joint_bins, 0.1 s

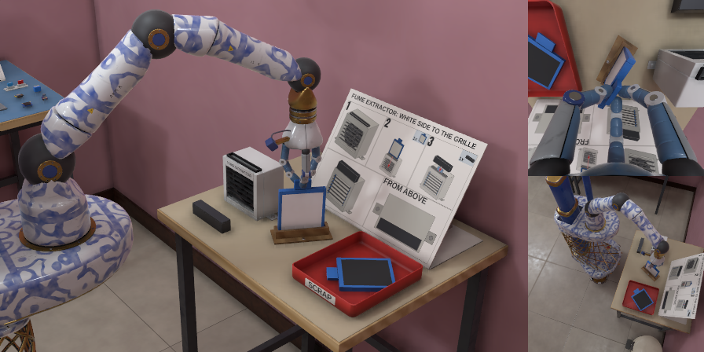R joints 11 39 -7 78 5 63 -86, 588 -147 933, 1 0 -100, 39 92 0, 9, tips 0 -14 147, 10 7 146, -10 6 146. Torso joints 495. Base. Camera -270 -1384 1736, 46 75 -47, 85 -52 0

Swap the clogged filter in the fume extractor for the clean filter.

128 126 128 124 128 133 129 0 128 129 127 126 127 127 130 127 127 128 128 128 128
